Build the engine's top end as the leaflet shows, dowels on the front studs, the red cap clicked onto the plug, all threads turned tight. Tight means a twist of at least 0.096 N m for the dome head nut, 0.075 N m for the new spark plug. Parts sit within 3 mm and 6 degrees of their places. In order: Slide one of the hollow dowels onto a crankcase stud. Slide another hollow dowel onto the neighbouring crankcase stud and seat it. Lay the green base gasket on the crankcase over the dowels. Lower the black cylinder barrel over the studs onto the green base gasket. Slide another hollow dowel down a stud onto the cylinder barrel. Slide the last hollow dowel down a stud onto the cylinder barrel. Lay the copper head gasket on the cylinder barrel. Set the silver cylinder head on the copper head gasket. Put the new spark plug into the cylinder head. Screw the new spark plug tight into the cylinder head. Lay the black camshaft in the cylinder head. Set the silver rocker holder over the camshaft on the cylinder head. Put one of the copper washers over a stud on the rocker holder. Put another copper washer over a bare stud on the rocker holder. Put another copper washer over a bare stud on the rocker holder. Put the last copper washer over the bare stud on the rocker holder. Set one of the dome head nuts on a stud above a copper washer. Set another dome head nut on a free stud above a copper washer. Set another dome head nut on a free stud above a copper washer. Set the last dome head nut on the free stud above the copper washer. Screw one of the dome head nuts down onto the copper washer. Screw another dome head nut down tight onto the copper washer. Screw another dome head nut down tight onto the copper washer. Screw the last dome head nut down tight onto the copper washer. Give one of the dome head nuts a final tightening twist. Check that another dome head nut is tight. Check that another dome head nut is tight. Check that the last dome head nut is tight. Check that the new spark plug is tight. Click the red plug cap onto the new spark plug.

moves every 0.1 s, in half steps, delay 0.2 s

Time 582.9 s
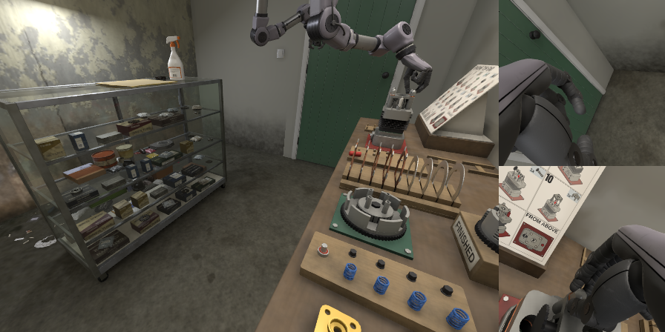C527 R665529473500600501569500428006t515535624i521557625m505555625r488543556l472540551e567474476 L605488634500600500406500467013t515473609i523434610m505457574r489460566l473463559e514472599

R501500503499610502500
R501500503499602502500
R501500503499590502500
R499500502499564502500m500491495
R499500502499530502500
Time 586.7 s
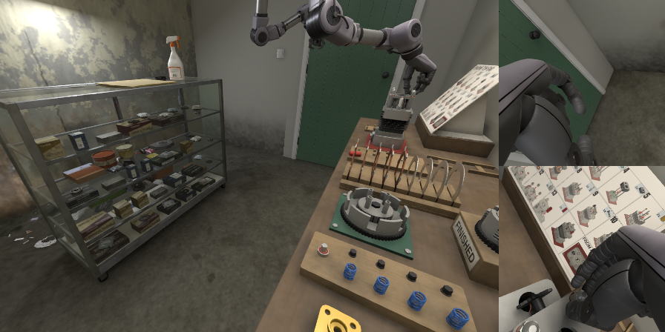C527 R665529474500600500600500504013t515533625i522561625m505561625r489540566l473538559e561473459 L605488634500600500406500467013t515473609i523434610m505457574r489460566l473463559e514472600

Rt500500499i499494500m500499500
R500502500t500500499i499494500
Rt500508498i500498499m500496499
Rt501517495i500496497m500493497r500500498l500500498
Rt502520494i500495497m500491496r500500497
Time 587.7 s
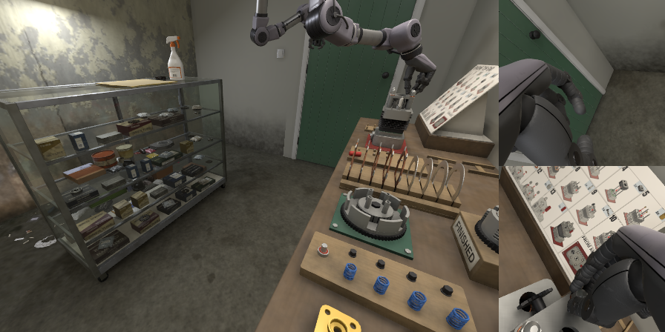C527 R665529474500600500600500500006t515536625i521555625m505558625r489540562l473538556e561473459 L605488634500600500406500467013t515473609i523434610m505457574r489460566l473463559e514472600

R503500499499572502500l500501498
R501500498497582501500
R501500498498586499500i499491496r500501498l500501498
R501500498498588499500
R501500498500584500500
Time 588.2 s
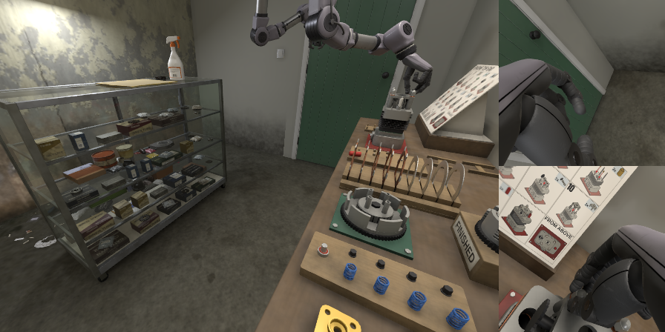C527 R665529474500600500578500437005t515536624i521555625m505558625r488541558l473539553e565475474 L605488634500600500406500467013t515473609i523434610m505457574r489460566l473463559e514472599

R501500498500580500500r500501499l500501499
R499500497498560499500
R499500497497528501500
R498500499499506502500
hold
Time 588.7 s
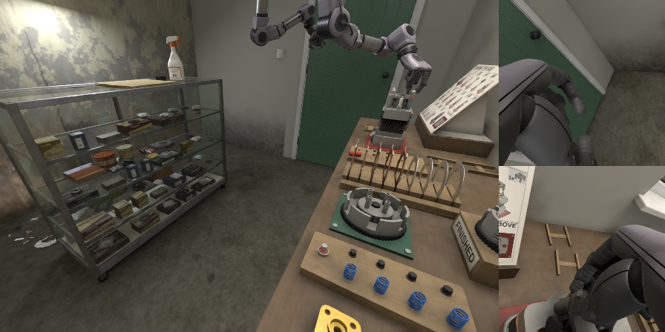C527 R665529474500600500531499405005t515536624i521555625m505559625r488542556l472540551e576472483 L606488634500600500406500467013t515473609i523434610m505457574r489460566l473463559e514472599

hold
Rt501511496i500495498m500494497
Rt499500500i500499500m500499500
R498500499500496500500t500499500i500501500m500501500
R498500499502492501500
R498502499502484501500t500500499i500501500m500501500
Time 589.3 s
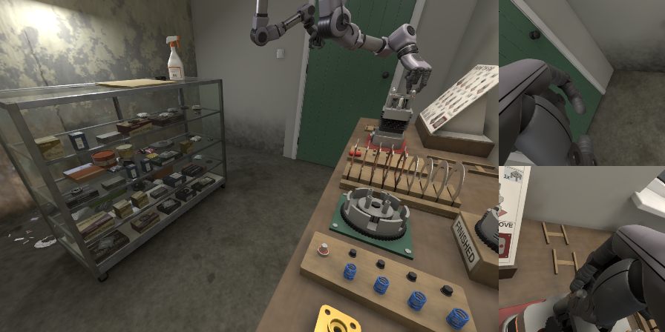C527 R665529473500600499531499405009t515535625i521557625m505560626r488542556l472540551e578472483 L606488634500600500406500467013t515473609i523434610m505457574r489460566l473463559e514472600

R498502499500472500500t500499500
R498500499500452500500t500495500i500505500m500505500
R498500499500434500500t500492500i501510500m500509500r500499505l500499504
R500500500503420499500t500494500l501498505
R499500502503410499500t500496500i500505500m500503500r500499505l501498506
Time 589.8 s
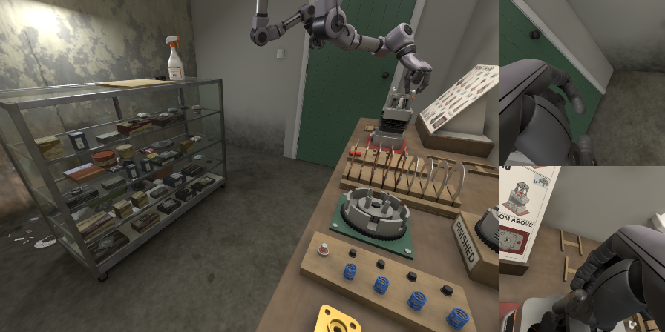C527 R665529473499600499562500421018t515530624i522562625m505565626r488542557l472540552e570474478 L605488634500600500406500467013t515473609i523434610m505457574r489460566l473463559e514472600

R498500499501406498500m500499500r500499505l500499504
R498500499501404498500i500499500r500499505l500500503
R498500499502404501500
R498500499502404501500l500500501
R500500500503402499500
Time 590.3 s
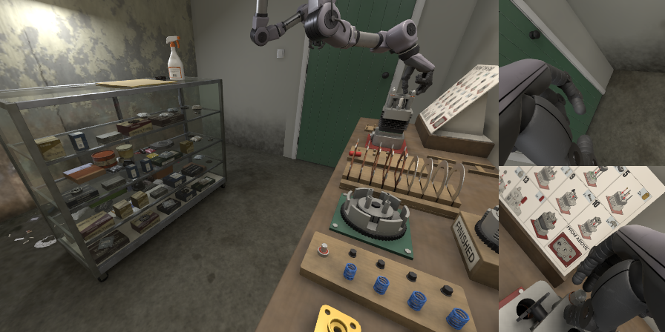C527 R665529473499600499599501487025t516527624i522567625m505567626r489540565l473538559e561474465 L605488634500600500406500467013t515473609i523434610m505457574r489460566l473463559e514472600

R500500500503404499500
R498500499503414499500
R498500499503426499500t499499500
R500500500502454501500
hold
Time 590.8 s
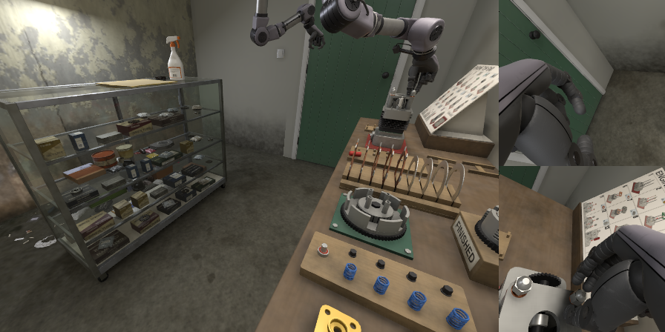C527 R665529473500600499575501566024t516527624i522566625m505567626r489540566l473538559e568469445 L605488634500600500406500467013t515473609i523434610m505457574r489460566l473463559e514472600

R500500500t499500500
Rt500501500
hold
hold
R500500500500508500500
R502500501501516498500
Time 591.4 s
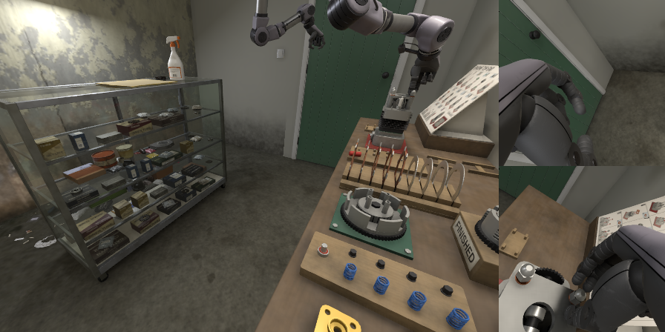C527 R665529473500600500566501575024t515527624i522566625m505567626r489540566l473538559e572467441 L605488634500600500406500467013t515473609i523434610m505457574r489460566l473463559e514472600

R499500502501512498500
hold
hold
hold
Rt500502500i500497500m500496500
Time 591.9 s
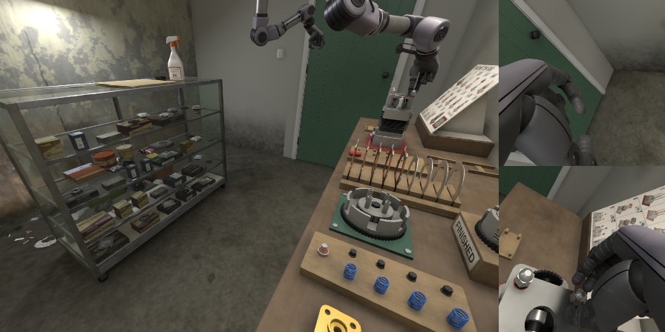C527 R665529473500600500571500570024t515527624i522566625m505567626r489540566l473538559e570468442 L605488634500600500406500467013t515473609i523434610m505457574r489460566l473463559e514472600

Rt500505500i500495500m500494500
Rm500494500
Rt500504500i500495500m500494499
Rt500504500i500495500m500494499
Rt500504500i500495500m500494500
Rt500499500i500495500m500498500
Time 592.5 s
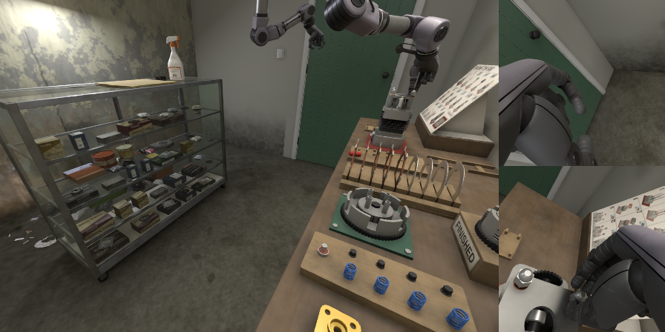C527 R665529473500600500571500570012t515532624i522560625m505559625r489540566l473538559e570468442 L605488634500600500406500467013t515473609i523434610m505457574r489460566l473463559e514472600

Rt501505499i500497499m500498499
Rt502521492i499491496m500492495r500500498l500500499
Rt504534485i499485493m500485492r500500497l500500497
Rt503528487i499487494m500488493
Rt504527488i499487494m500487493r500500497
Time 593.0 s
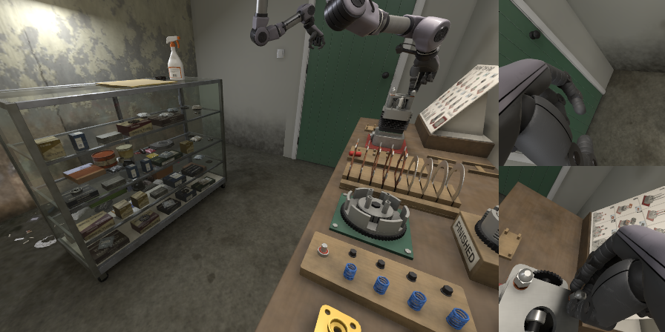C527 R665529473500600500571500570007t515535624i521557625m505556625r489540565l473538559e570468442 L605488634500600500406500467013t515473609i523434610m505457574r489460566l473463559e514472600

Ri499487495r500500497l500500498
Rl500500498
Rr500500497l500500498
R502500501500504500500l500501498
R502500501499512502500
R502500501499518502500t505530486i499485493m500485492r500501498l500501498
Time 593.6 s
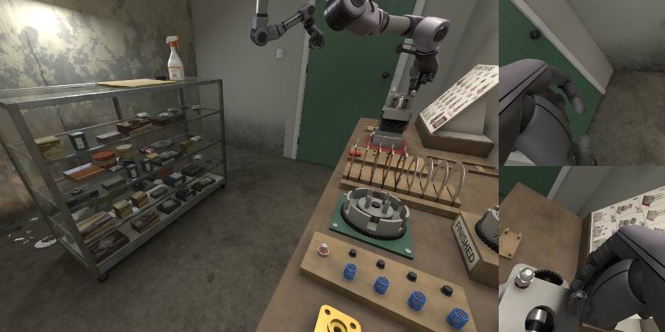C527 R665529473500600500571500570006t514536624i521556625m505556625r489540560l473538554e570468442 L605488634500600500406500467013t515473609i523434610m505457574r489460566l473463559e514472600

R502500501500518500500t505533484i499483493m500483491l500501498
R502500501500518500500t506537481i499482492m500482490r500501498
R503500499500520500500r500501499l500501499
R503500499500520500500t508537480r500501499l500501499
R503500499500520500500r500502499
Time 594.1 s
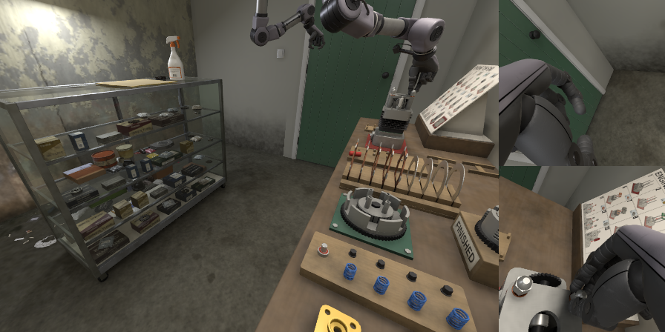C527 R665529473500600500582500558005t513536624i521555625m505556625r488541557l472539551e567469445 L605488634500600500406500467013t515473609i523434610m505457574r489460566l473463559e514472600

R503500499500520500500
R503500499498520499500
R503500499498520499500
R503500499500520500500
R503500499500520500500
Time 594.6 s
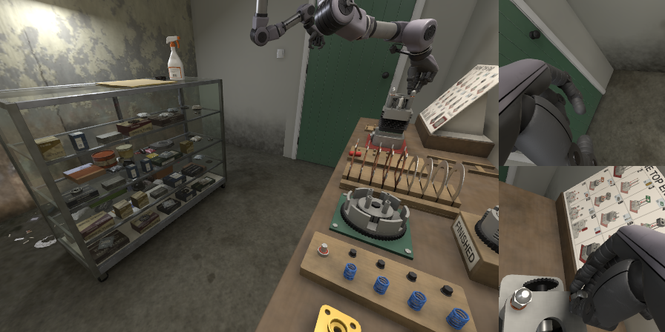C527 R665530474500600500590500543005t513536624i521555625m505556625r488543556l472540551e564470448 L605488634500600500406500467013t515473609i523434610m505457574r489460566l473463559e514472600

R503500499500520500500
R503500499500520500500
R503500499498520499500
R503500499498520499500
R503500499499520502500t510537480m500481489
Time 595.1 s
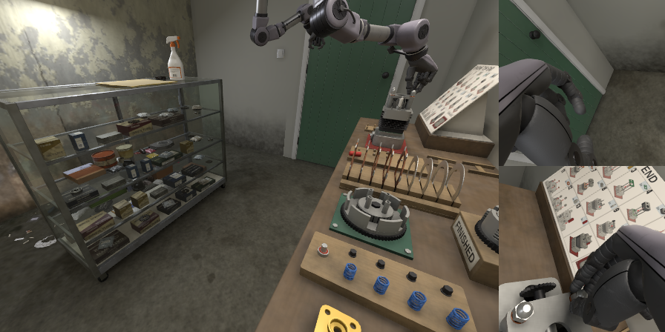C527 R665530474500600501596500526005t512536624i521555625m505556625r488543556l472540551e562472452 L605488634500600500406500467013t515473609i523434610m505457574r489460566l473463559e514472600

R503500499499520502500
R503500499500522500500
R503500499500520500500
R503500499500520500500
R503500499500518500500
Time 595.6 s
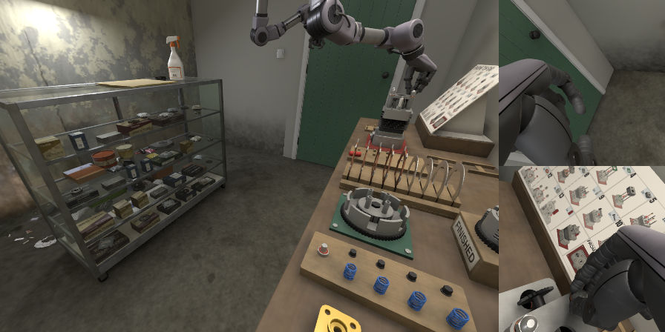C527 R665530474500600500600500508005t513536624i521555625m505556625r488543556l472540551e561473457 L605488634500600500406500467013t515473609i523434610m505457574r489460566l473463559e514472599

hold
hold
R503500499497506501500
R503500499497512501500t511537480
R503500499500514500500
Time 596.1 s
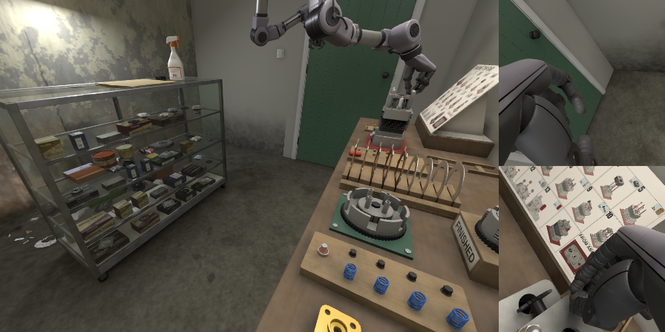C527 R665530474500600501600500496005t513536624i521555625m505556625r488543556l472540551e561474460 L605488634500600500406500467013t515473609i523434610m505457574r489460566l473463559e514472600

R501500498500512500500
hold
hold
hold
R503500499500508500500
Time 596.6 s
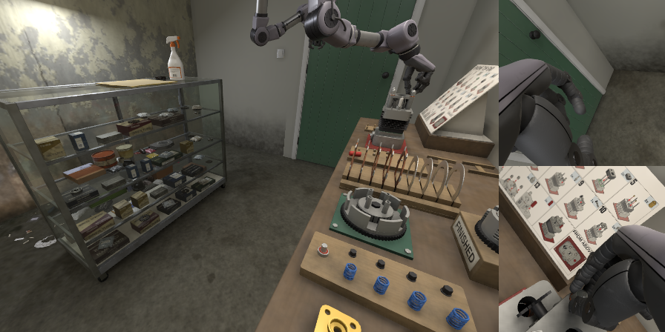C527 R665530474500600500599500488005t514536624i521555625m505556625r488543556l472540551e561474462 L605488634500600500406500467013t515473609i523434610m505457574r489460566l473463559e514472600

R503500499500514500500
R503500499500516500500
R503500499500514500500
R501500498500510500500
hold
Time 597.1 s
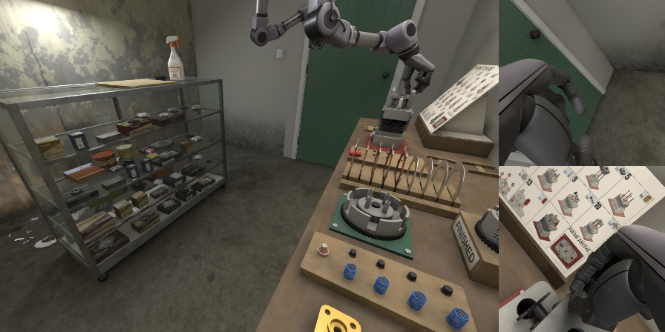C527 R665530474500600500598500479005t514536624i521555625m505556625r488543556l472540551e561474465 L605488634500600500406500467013t515473609i523434610m505457574r489460566l473463559e514472600

hold
hold
hold
R503500499499508502500
R503500499499516502500
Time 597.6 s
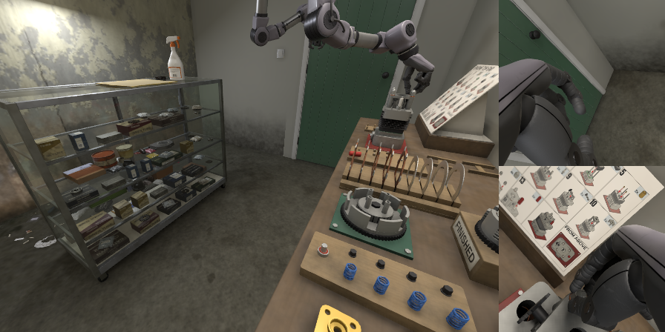C527 R665530474500600500597500477005t514536624i521555625m505556625r488543556l472540551e561474465 L605488634500600500406500467013t515473609i523434610m505457574r489460566l473463559e514472600

R503500499500520500500
R501500498500520500500
R501500498500512500500
hold
R501500498500502500500
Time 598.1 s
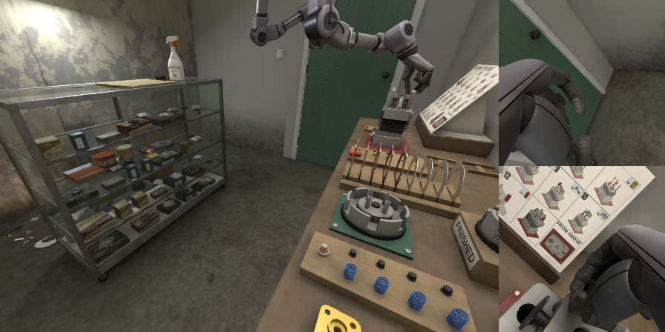C527 R665530474500600500594500465005t514536624i521555625m505556625r488543556l472540551e562475468 L605488634500600500406500467013t515473609i523434610m505457574r489460566l473463559e514472600

hold
hold
R501500498500506500500
R501500498500514500500
R503500499500518500500
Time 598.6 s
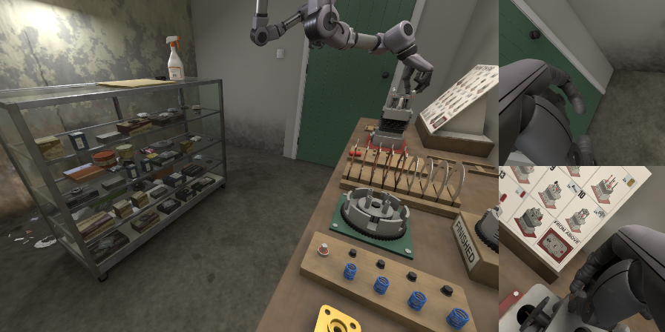C527 R665530474500600500593500463005t514536624i521555625m505556625r488543556l472540551e562475468 L605488634500600500406500467013t515473609i523434610m505457574r489460566l473463559e514472600

R501500498500518500500
R501500498500512500500
hold
hold
R501500498499508502500
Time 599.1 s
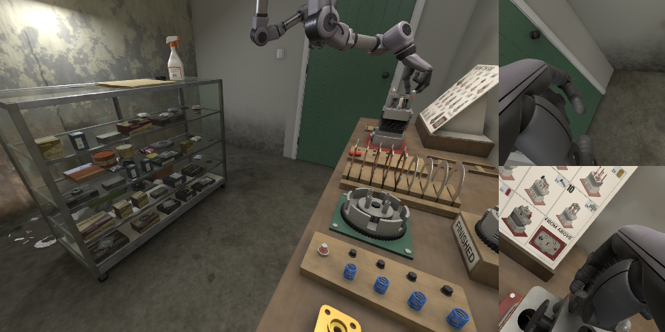C527 R665530474500600500588500452005t514536624i521555625m505556625r488543556l472540551e563475471 L605488634500600500406500467013t515473609i523434610m505457574r489460566l473463559e514472600

R501500498499514502500t511537479
R501500498500514500500
R501500498500514500500
hold
hold
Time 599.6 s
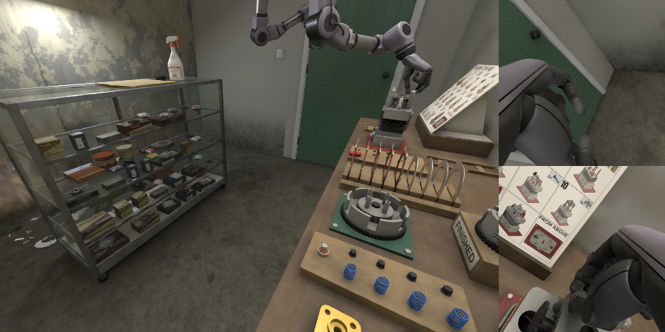C527 R665530474500600500584500446005t514536624i521555625m505556625r488543556l472540551e564475472 L605488634500600500406500467013t515473609i523434610m505457574r489460566l473463559e514472600

hold
R501500498500508500500
R501500498500512500500
R501500498500514500500
R501500498500514500500
